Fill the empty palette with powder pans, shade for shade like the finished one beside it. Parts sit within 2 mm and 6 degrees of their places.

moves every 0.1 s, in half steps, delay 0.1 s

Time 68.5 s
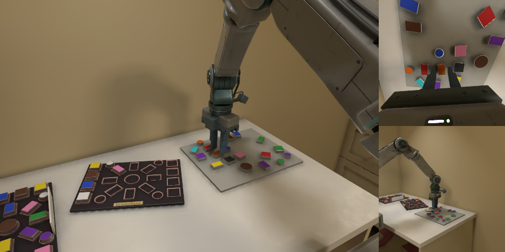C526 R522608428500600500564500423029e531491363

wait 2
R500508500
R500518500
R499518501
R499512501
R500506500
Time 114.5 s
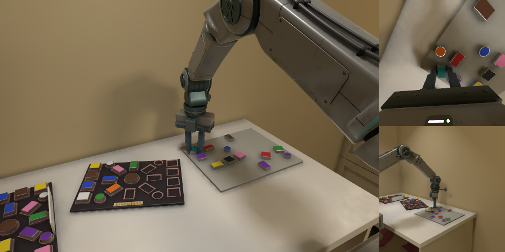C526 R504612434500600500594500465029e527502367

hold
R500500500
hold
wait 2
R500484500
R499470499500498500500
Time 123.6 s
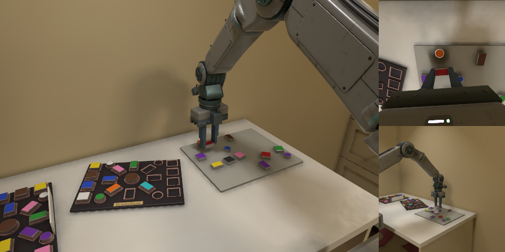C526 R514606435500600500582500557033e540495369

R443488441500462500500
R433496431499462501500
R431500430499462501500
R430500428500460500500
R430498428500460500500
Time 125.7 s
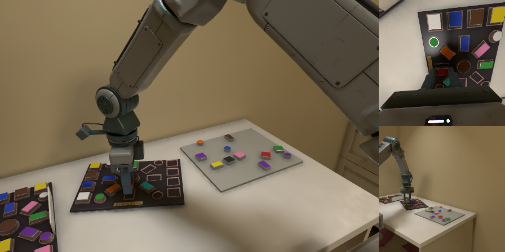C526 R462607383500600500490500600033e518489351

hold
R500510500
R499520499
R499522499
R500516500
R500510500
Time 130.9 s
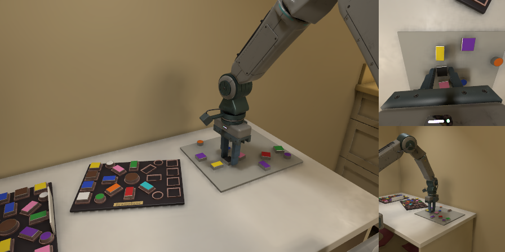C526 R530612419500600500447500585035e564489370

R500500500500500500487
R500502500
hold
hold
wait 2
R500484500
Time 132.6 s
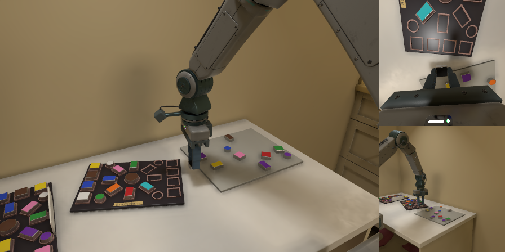C526 R499605401500600500479500598027e541482359

R440512464500522500500
R461510477499516501500
R478506488
R493502496500502500500
R499500499
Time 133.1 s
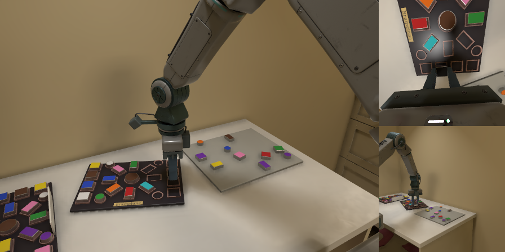C526 R489607396500600500490500600027e534484357

R500500500
hold
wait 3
R501510499
R503518497
R503520500
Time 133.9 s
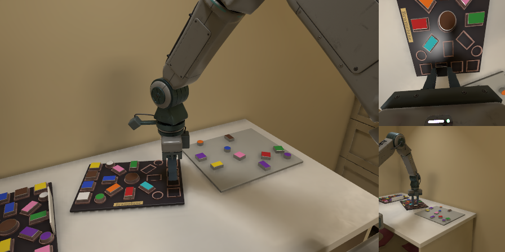C526 R489609395500600500490500600027e533485358

R501516501
R500512500
R500510500
hold
hold
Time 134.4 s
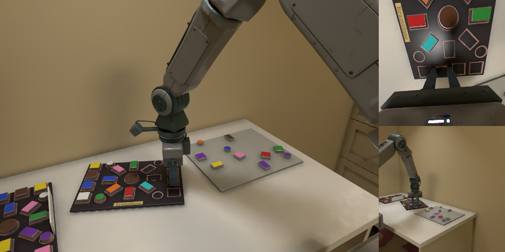C526 R489612395500600500490500600027e532486359

R500502500499500499510
R500502500499500499508
R500500500500500500500
hold
hold
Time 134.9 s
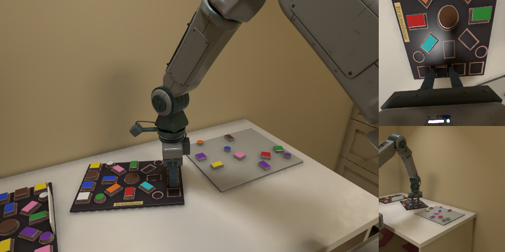C526 R489612395500600500490500600035e532486359

hold
hold
hold
R500484500
R503470500
R518466510500492500500
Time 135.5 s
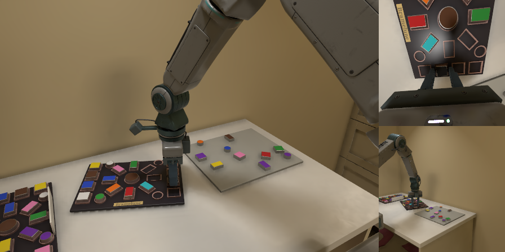C526 R489609395500600500490500600035e533484358

R538476522500484500493
R559488535500478500500
R576496543500476500500
R590502549500474500500
R591506551500472500500
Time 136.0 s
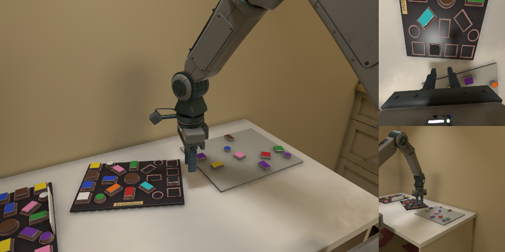C526 R506606405500600500471500596028e546482362

R579512543501474501500
R562514535501480501500
R539510523500486500500
R521506513500492500500
R507504504
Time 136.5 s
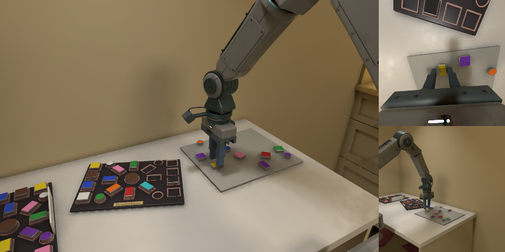C526 R521609413500600500455500589028e557485366

hold
R501500501
hold
R500500500
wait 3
R500508500
R497518500
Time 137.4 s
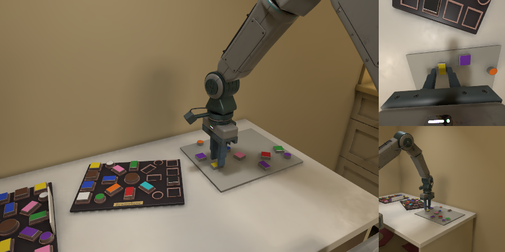C526 R521609413500600500455500589028e557485367

R497520500
R500514500
hold
hold
R500500500500500500486
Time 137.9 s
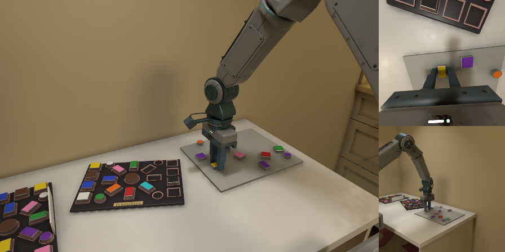C526 R521613413500600500455500589028e556487368

hold
hold
hold
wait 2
R500484500
R496468499
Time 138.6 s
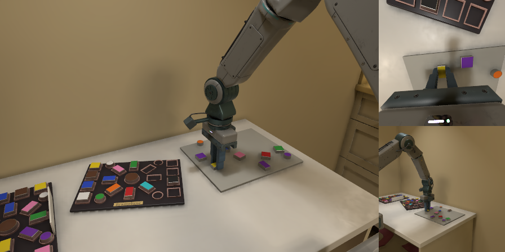C526 R521611413500600500455500590019e556487367

R482462493500506500500
R461468488499512499500
R435482482499516499500
R417492475500520500500
R406498469500522500500
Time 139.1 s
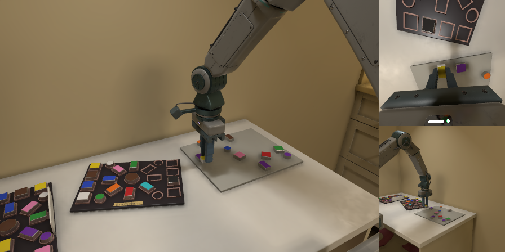C526 R508605409500600500466500594019e549484363

R400500469500522500500
R399504471500520500500
R401508471500520500500
R415510474500520500500
R435512479500516500500
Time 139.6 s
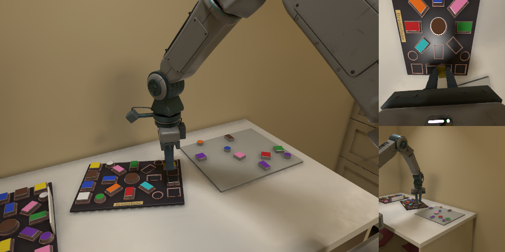C526 R482606401500600500485500599019e531488360

R461510488500510500500
R477506494500506500500
R489504497
hold
hold
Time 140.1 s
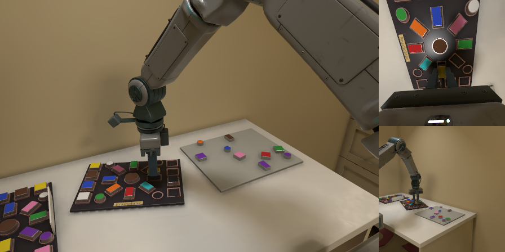C526 R476608400500600500490500599019e526490359

hold
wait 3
R500508500500502500500
R500518500
R499520499
R500516500
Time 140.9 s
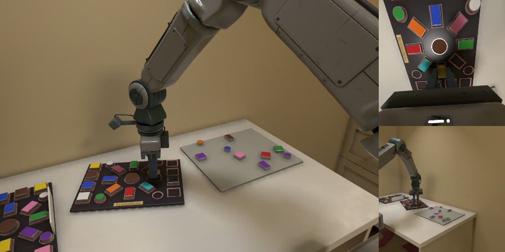C526 R476611400500600500491500600019e526492360

R500512500
R500510500
hold
hold
R501502499500500500510
hold
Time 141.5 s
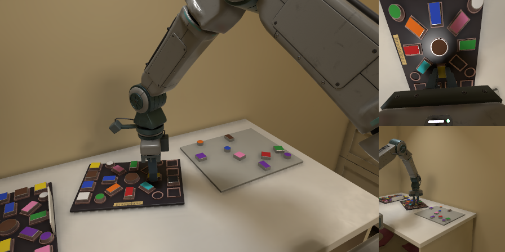C526 R476612400500600500491500600021e525493360

R500500500
hold
hold
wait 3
R500484500
R504468501
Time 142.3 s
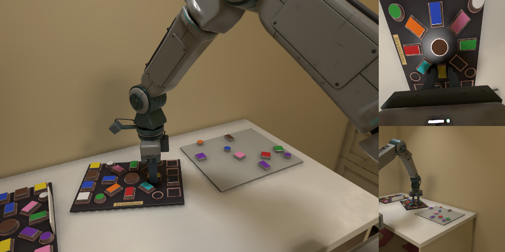C526 R475611400500600500491500600029e525492360

R520466506500508500500
R541474510500516500500
R565486518500524500500
R586496522499528499500
R597500525497528500500
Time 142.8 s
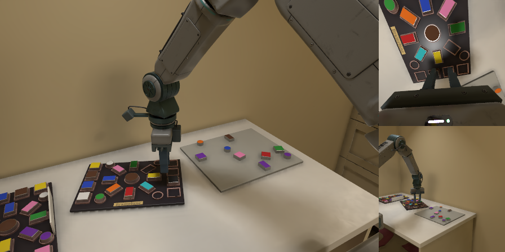C526 R489606403500600500507500600029e533486359

R602500527500528500500
R603500528500528500500
R602500527500530500500
R603500528500530500500
R604500527500528500500
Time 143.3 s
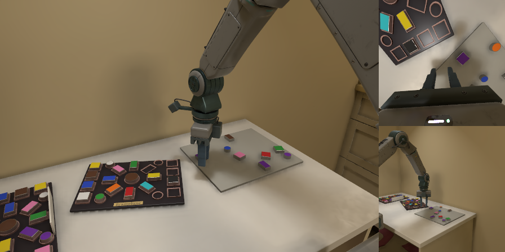C526 R516606410500600500533500594029e547481361

R603498528500528500500
R603500528500528500500
R602500527499528499500
R602500527499528499500
R603502528500530500500
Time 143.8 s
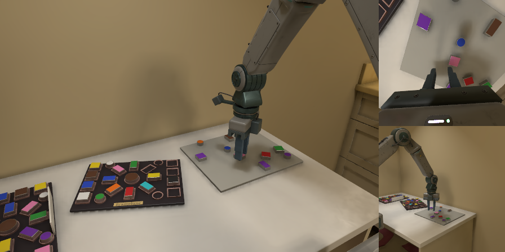C526 R543606417500600499556501583029e560480363

R603502528500530500500
R603504528500528500500
R599506527501528499500
R586510522501526499500
R566512516500522500500
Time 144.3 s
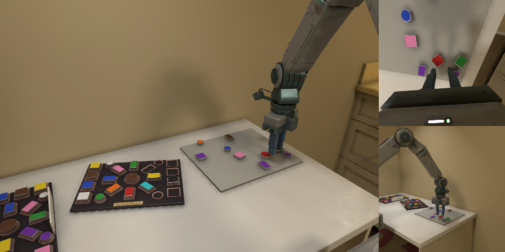C526 R570607424500600500576500565029e572483365

R544512510500516500500
R524508507500508500500
R508504503
hold
hold
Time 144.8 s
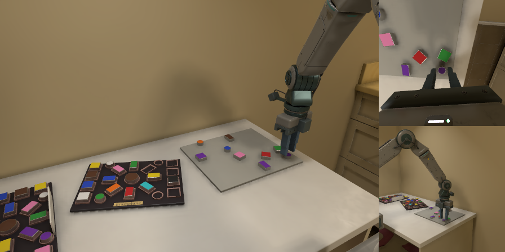C526 R576609425500600500580500559029e576485367

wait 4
R500508497
R500516497500502500500
R501518499
R500512500
R500506500
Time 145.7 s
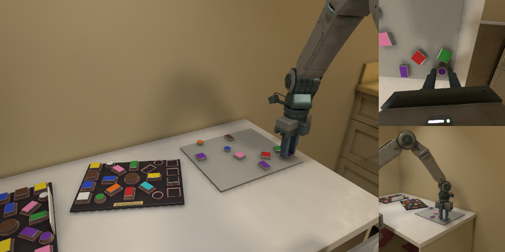C526 R576612425500600500581500559029e576487368

hold
hold
R500500500500500500486
hold
R500502500
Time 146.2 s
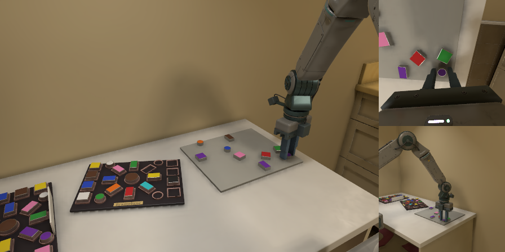C526 R576612425500600500581500559021e576487368

hold
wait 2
R500484500
R497468500
R479462498
R456468495
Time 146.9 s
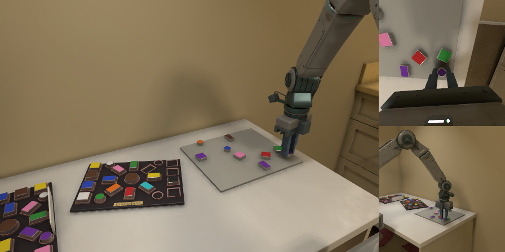C526 R576609425500600500581500559021e575485367

R427480494
R405492492
R391498492
R387500493
R386500492
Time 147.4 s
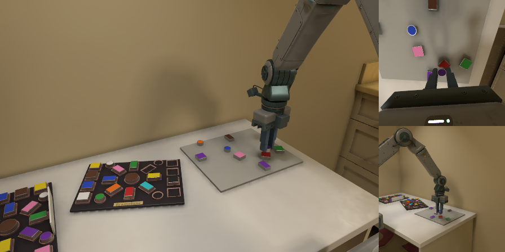C526 R553605423500600500581500559021e561482364

R387500490
R387500490
R387500490
R386500492
R386500492
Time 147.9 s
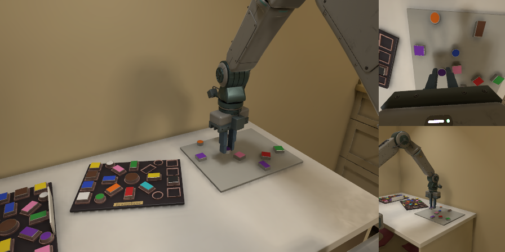C526 R525605421500600500581500559021e547484363

R386502492
R386502492500500500500
R386504492
R388504492
R405510492
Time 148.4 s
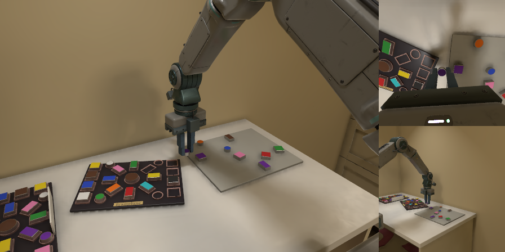C526 R492605419500600500581500559021e527493361

R427512494
R452510497
R475506500
R490504498
hold
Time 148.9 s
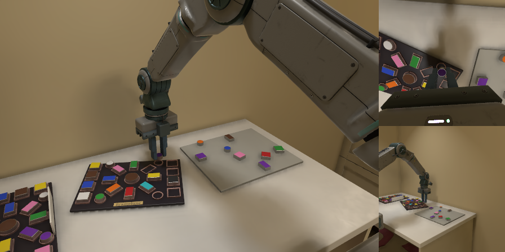C526 R477608418500600500581500559021e520498361

R500500500
R501500501499500499500
hold
hold
hold
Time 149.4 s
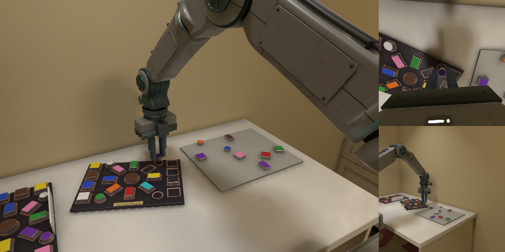C526 R477608418500600500581500559021e520499361

R500508500
R500518500
R500520500
R500516500
R500512500
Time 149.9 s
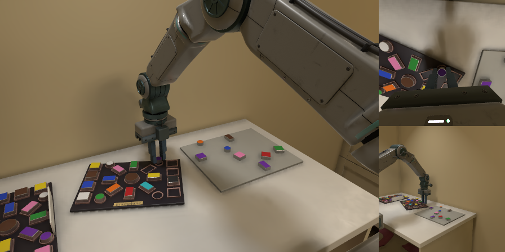C526 R477611418500600500581500559021e519501362

R500510500
hold
hold
R500502500500500500510
R500502500500500500508
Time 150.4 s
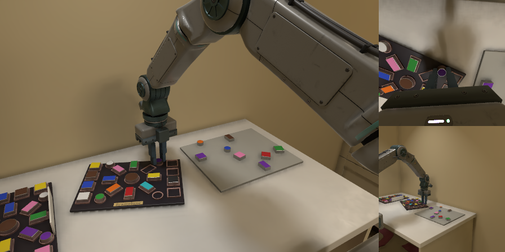C526 R477612418500600500581500559022e519501362

hold
R500500500
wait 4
R500486500
R503470500
R520466497500502500500
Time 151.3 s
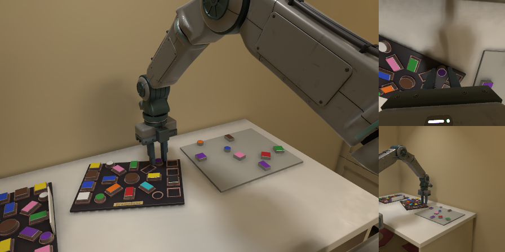C526 R477610418500600500581500559029e520499361

R541474496500504500500
R565486495500504500500
R584494494500504500500
R599500493500506500500
R602500493500506500500
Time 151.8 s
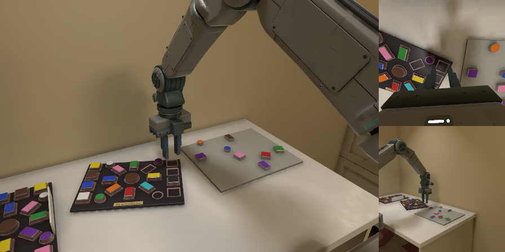C526 R489606417500600500582500557029e527492360

R603500491500506500500
R603498491500506500500
R605498493499506499500
R605500493499506499500
R603502494500506500500
